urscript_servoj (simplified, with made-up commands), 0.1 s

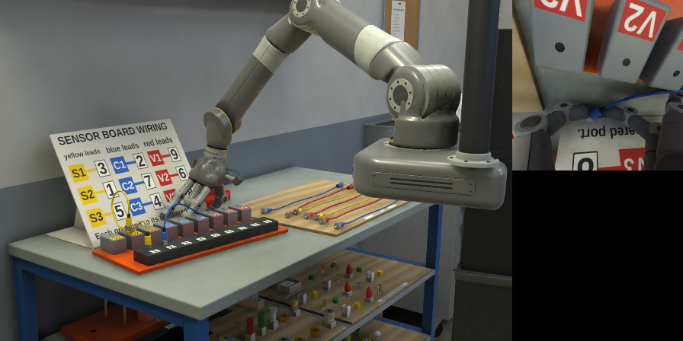R joints 34 58 18 88 -23 32 -97, 679 -204 8, 20 6 -98, 22 97 11, 26, tips 0 -26 158, 30 120 161, 0 23 159, -30 124 158. Torso joints 865. Base. Camera -159 1385 506, 38 -90 -20, -92 -39 1
servoj([0.5957, 1.0081, 0.3137, 1.5358, -0.4057, 0.5531, -1.6992])
rq_move(212)
set_thumb([0.000, -0.026, 0.158])
set_index([0.030, 0.120, 0.161])
set_middle([0.000, 0.023, 0.159])
set_ring([-0.030, 0.124, 0.158])
set_torso([0.865])
set_base([0.000, 0.000, 0.0000])

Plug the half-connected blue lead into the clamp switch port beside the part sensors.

servoj([0.5874, 1.0012, 0.3063, 1.5505, -0.3990, 0.5320, -1.6745])
rq_move(224)
set_thumb([0.000, -0.024, 0.156])
set_index([0.030, 0.118, 0.162])
set_middle([0.000, 0.018, 0.157])
set_ring([-0.030, 0.116, 0.164])
